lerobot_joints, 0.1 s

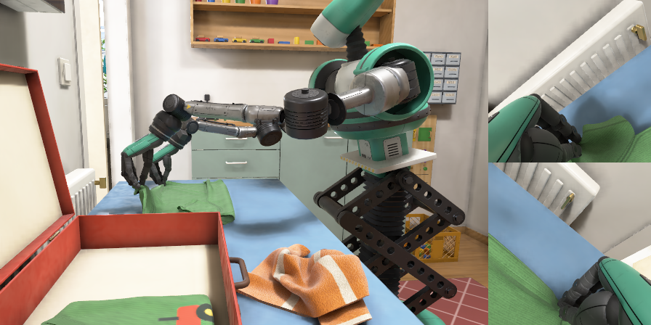R joints 63 21 -42 69 28 -69 28, 698 -157 16, -5 0 -100, 100 1 -5, 0, tips 15 43 124, 21 51 126, 5 50 126, -13 47 122, -28 49 109. L joints 86 27 -71 65 48 -63 41, 728 146 85, 0 0 -100, -100 -1 0, 0, tips 16 -41 125, 22 -54 127, 4 -50 125, -12 -47 122, -28 -49 109. Torso joints 160. Base. Camera 579 1138 304, -12 -98 -17, -99 13 1
{"right_j1.pos": 63.0, "right_j2.pos": 20.6, "right_j3.pos": -41.6, "right_j4.pos": 68.7, "right_j5.pos": 27.6, "right_j6.pos": -69.1, "right_j7.pos": 28.5, "right_grip.pos": 0, "right_thumb_x.pos": 14.8, "right_thumb_y.pos": 42.8, "right_thumb_z.pos": 123.8, "right_index_x.pos": 21.2, "right_index_y.pos": 50.6, "right_index_z.pos": 125.7, "right_middle_x.pos": 5.2, "right_middle_y.pos": 49.7, "right_middle_z.pos": 126.1, "right_ring_x.pos": -12.7, "right_ring_y.pos": 46.8, "right_ring_z.pos": 121.7, "right_little_x.pos": -27.6, "right_little_y.pos": 49.0, "right_little_z.pos": 109.1, "left_j1.pos": 85.7, "left_j2.pos": 26.8, "left_j3.pos": -71.1, "left_j4.pos": 65.4, "left_j5.pos": 47.6, "left_j6.pos": -63.4, "left_j7.pos": 41.1, "left_grip.pos": 0, "left_thumb_x.pos": 15.7, "left_thumb_y.pos": -41.1, "left_thumb_z.pos": 125.3, "left_index_x.pos": 22.2, "left_index_y.pos": -53.8, "left_index_z.pos": 126.7, "left_middle_x.pos": 4.2, "left_middle_y.pos": -50.3, "left_middle_z.pos": 124.6, "left_ring_x.pos": -12.3, "left_ring_y.pos": -46.6, "left_ring_z.pos": 121.5, "left_little_x.pos": -27.8, "left_little_y.pos": -49.1, "left_little_z.pos": 109.4, "t1.pos": 160.1, "forward.pos": 0.0, "left.pos": 0.0, "turn_left.pos": 0.0}

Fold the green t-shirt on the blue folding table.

{"right_j1.pos": 62.2, "right_j2.pos": 21.7, "right_j3.pos": -41.4, "right_j4.pos": 71.7, "right_j5.pos": 26.9, "right_j6.pos": -69.6, "right_j7.pos": 29.4, "right_grip.pos": 0, "right_thumb_x.pos": 20.3, "right_thumb_y.pos": 80.5, "right_thumb_z.pos": 101.9, "right_index_x.pos": 18.4, "right_index_y.pos": 26.7, "right_index_z.pos": 113.7, "right_middle_x.pos": 5.1, "right_middle_y.pos": 37.6, "right_middle_z.pos": 119.1, "right_ring_x.pos": -12.6, "right_ring_y.pos": 47.0, "right_ring_z.pos": 121.7, "right_little_x.pos": -27.7, "right_little_y.pos": 49.2, "right_little_z.pos": 109.0, "left_j1.pos": 85.8, "left_j2.pos": 27.4, "left_j3.pos": -71.0, "left_j4.pos": 66.9, "left_j5.pos": 47.5, "left_j6.pos": -64.1, "left_j7.pos": 41.6, "left_grip.pos": 0, "left_thumb_x.pos": 20.4, "left_thumb_y.pos": -83.4, "left_thumb_z.pos": 100.8, "left_index_x.pos": 18.2, "left_index_y.pos": -27.6, "left_index_z.pos": 113.5, "left_middle_x.pos": 4.9, "left_middle_y.pos": -40.2, "left_middle_z.pos": 118.6, "left_ring_x.pos": -12.3, "left_ring_y.pos": -46.6, "left_ring_z.pos": 121.5, "left_little_x.pos": -27.6, "left_little_y.pos": -49.6, "left_little_z.pos": 109.4, "t1.pos": 160.0, "forward.pos": 0.0, "left.pos": 0.0, "turn_left.pos": 0.0}
